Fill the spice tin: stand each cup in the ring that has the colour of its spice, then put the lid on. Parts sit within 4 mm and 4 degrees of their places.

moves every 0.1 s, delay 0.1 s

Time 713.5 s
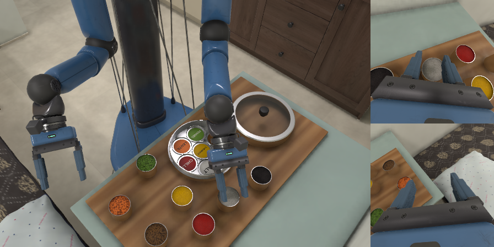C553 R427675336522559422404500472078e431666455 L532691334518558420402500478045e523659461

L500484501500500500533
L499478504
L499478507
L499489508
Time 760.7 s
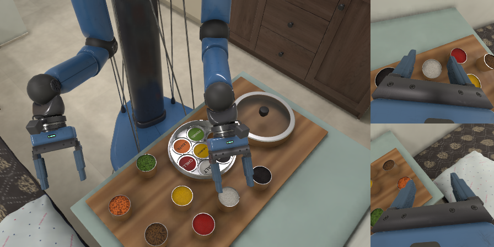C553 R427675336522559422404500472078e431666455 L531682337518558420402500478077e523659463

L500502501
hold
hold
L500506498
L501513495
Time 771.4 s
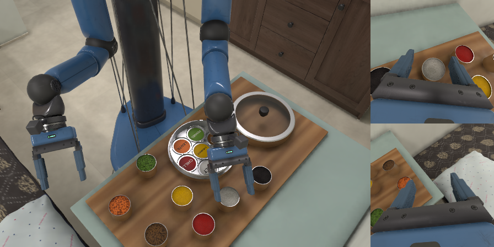C553 R427675336522559422404500472078e431666455 L532690335518557420402500478078e523659462

L500502500
L500501500
hold
hold
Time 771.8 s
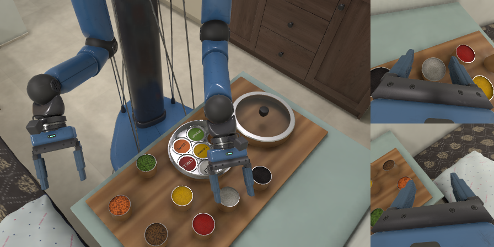C553 R427675336522559422404500472078e431666455 L532691334518557420402500478078e523659461

hold
hold
hold
L500492500
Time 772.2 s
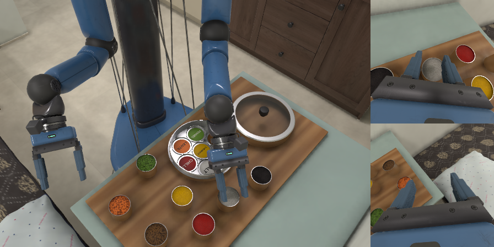C553 R427675336522559422404500472078e431666455 L532691334518557420402500478045e523659461

L500484501500500500533
L499478504
L498478508
L498489508
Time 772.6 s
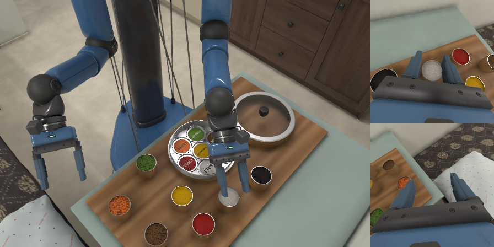C553 R427675336522559422404500472078e431666455 L532684336518557420402500478045e523659462

L499501506
L500504503
L500502501
hold
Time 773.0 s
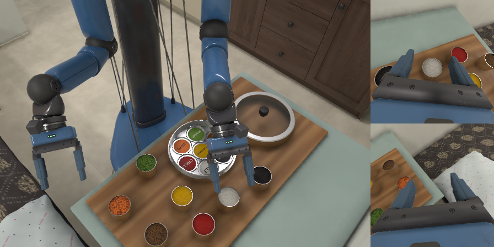C553 R427675336522559422404500472078e431666455 L531683338518557420402500478078e523660464

hold
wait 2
L501506497
L501513494
L502514494
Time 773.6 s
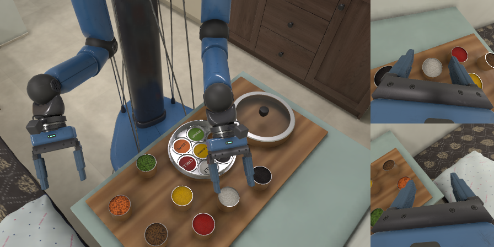C553 R427675336522559422404500472078e431666455 L531684337518558420402500478078e523660464

L501512495
L501509496
L500506497500500500467
L500503498
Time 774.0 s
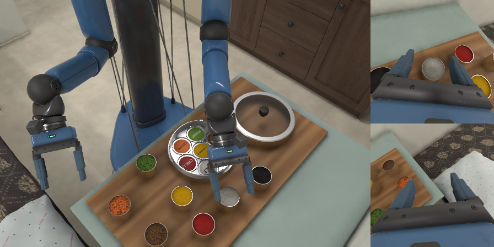C553 R427675336522559422404500472078e431666455 L532689335518557420402500478078e523659462

L500502499
hold
hold
hold
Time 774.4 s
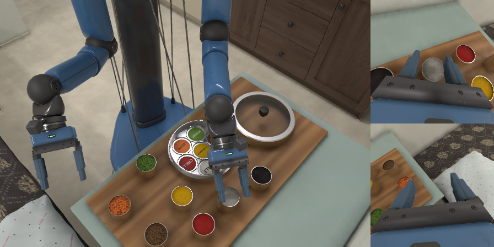C553 R427675336522559422404500472078e431666455 L532691334518558420402500478047e523659461

hold
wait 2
L500492501
L500484501500500500533
L499478504
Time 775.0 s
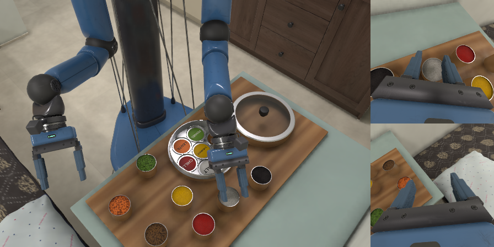C553 R427675336522559422404500472078e431666455 L532690335518557420402500478045e523659461

L498478507
L498489508
L499501506
L499504503
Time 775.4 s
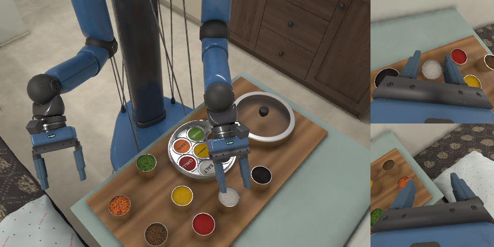C553 R427675336522559422404500472078e431666455 L531682337518558420402500478059e523659463

L500502501
hold
hold
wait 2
L500506498
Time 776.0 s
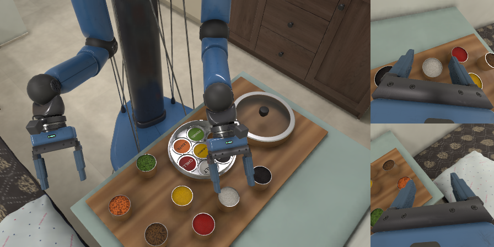C553 R427675336522559422404500472078e431666455 L531683338518558420402500478078e523660464

L501512495
L501514493
L501513494
L501509496
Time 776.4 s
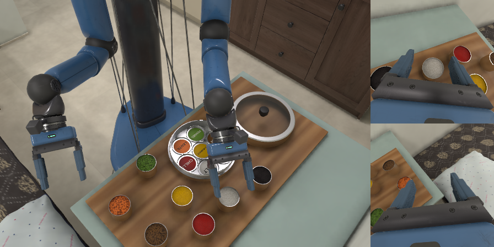C553 R427675336522559422404500472078e431666455 L531688336518558420402500478078e523659463

L501505498500500500467
L500503499
L500502499
hold
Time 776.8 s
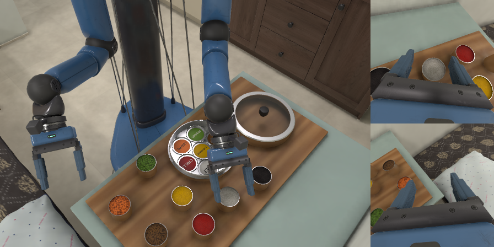C553 R427675336522559422404500472078e431666455 L532691335518558420402500478078e523659461

L500500500
hold
hold
hold
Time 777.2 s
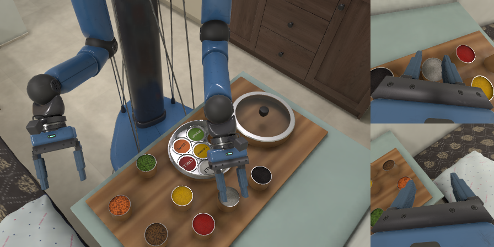C553 R427675336522559422404500472078e431666455 L532691334518558420402500478045e523659461

hold
L500492501
L500484501500500500533
L499478504
L498478507
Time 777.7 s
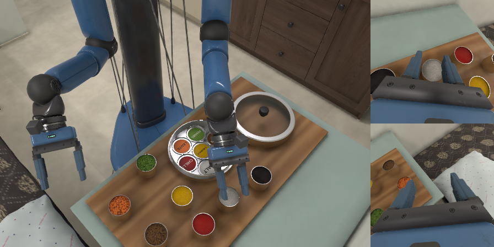C553 R427675336522559422404500472078e431666455 L532688335518558420402500478045e523659461

L498489508
L499501506
L500504503
L500502501
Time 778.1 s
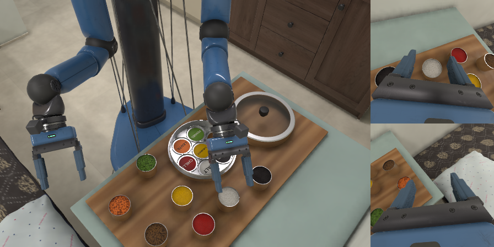C553 R427675336522559422404500472078e431666455 L531683338518558420402500478077e523660464

hold
hold
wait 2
L501506498
L501513495
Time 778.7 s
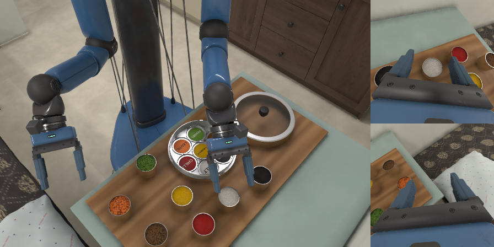C553 R427675336522559422404500472078e431666455 L531683338518558420402500478078e523660464

L501514493
L501512494
L501509496
L501506498500500500467
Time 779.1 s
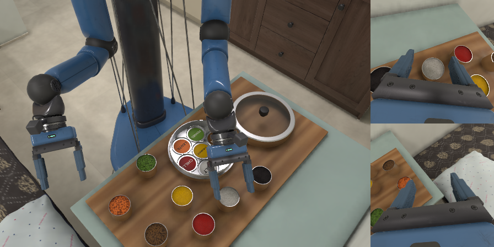C553 R427675336522559422404500472078e431666455 L532689335518558420402500478078e523659462

L501503499
L500502499
hold
hold
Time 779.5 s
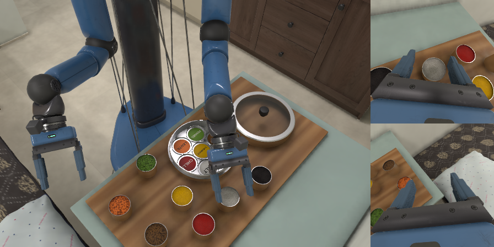C553 R427675336522559422404500472078e431666455 L532691335518558420403500478066e523659461

hold
hold
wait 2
L500492500
L500484501500500500533
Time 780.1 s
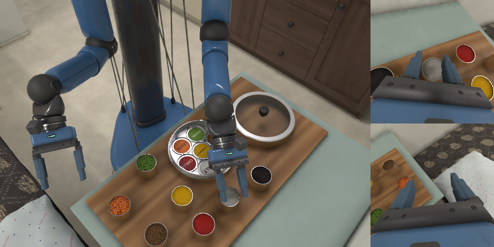C553 R427675336522559422404500472078e431666455 L532691334518558420402500478045e523659461

L499478504
L498478508
L498489508
L499501506
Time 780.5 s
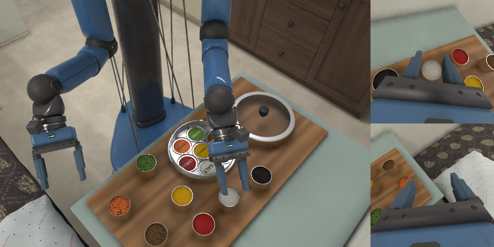C553 R427675336522559422404500472078e431666455 L531683336518558420402500478052e523659462

L500504503
L500502501
hold
hold
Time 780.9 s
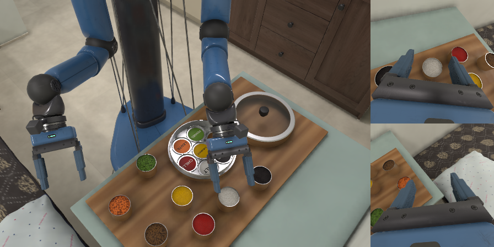C553 R427675336522559422404500472078e431666455 L531683338518558420402500478078e523660464

L501507498
L501513495
L502514493
L501512494
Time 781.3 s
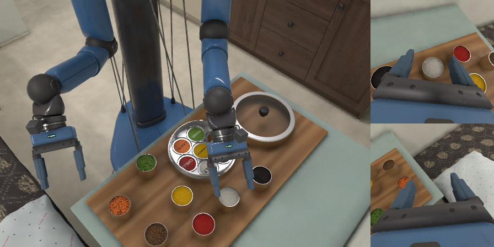C553 R427675336522559422404500472078e431666455 L531687336518558421402501478078e523659463

L501509496
L500505498500500501467
L500503499
L500502499500500500500
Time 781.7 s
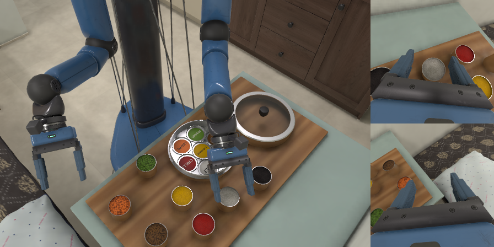C553 R427675336522559422404500472078e431666455 L532690335518558420403500478078e523659461

hold
hold
hold
hold
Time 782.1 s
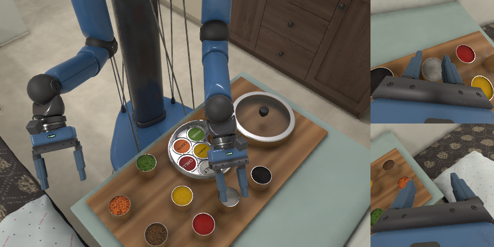C553 R427675336522559422404500472078e431666455 L532691334518558420403500478045e523659461

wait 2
L500492500
L500484501500500500533
L499479504
L498478508
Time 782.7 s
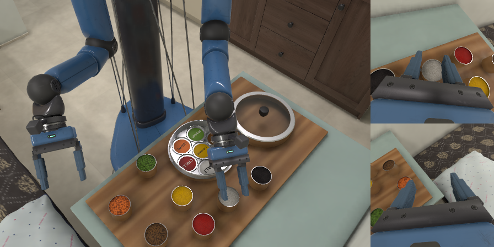C553 R427675336522559422404500472078e431666455 L532687335518558420403500478045e523659461

L498489508
L499501506
L500504503
hold
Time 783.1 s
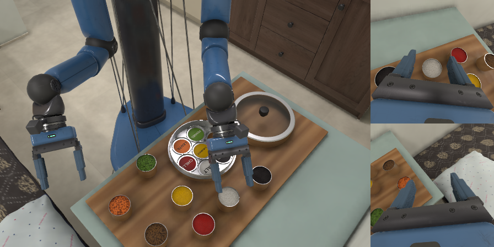C553 R427675336522559422404500472078e431666455 L531683338518558420402500478077e523660463

hold
hold
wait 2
L501506498
L501513495
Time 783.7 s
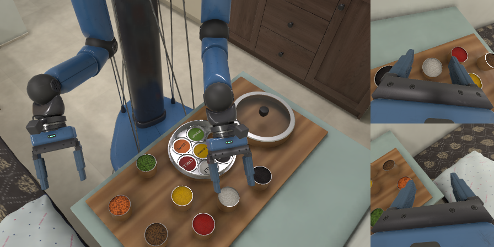C553 R427675336522559422404500472078e431666455 L531683338518558420403500478078e523660464

L501514493
L501512494
L501509496
L500506498500500500467
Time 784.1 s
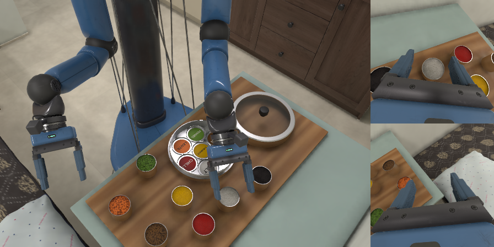C553 R427675336522559422404500472078e431666455 L532689335518558421403500478078e523659462

L500503499
L500502499
hold
hold
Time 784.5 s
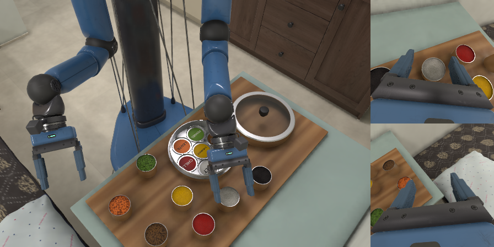C553 R427675336522559422404500472078e431666455 L532691335518558421403500478073e523659461

hold
hold
hold
hold
L500492501
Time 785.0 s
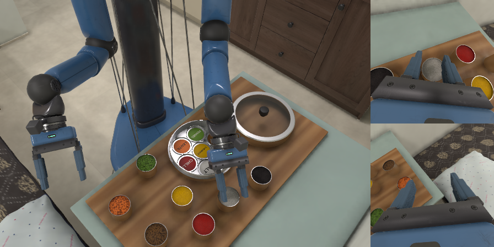C553 R427675336522559422404500472078e431666455 L532691334518558421403500478045e523659461

L500484502500500500533
L499479504
L498478507
L498489508
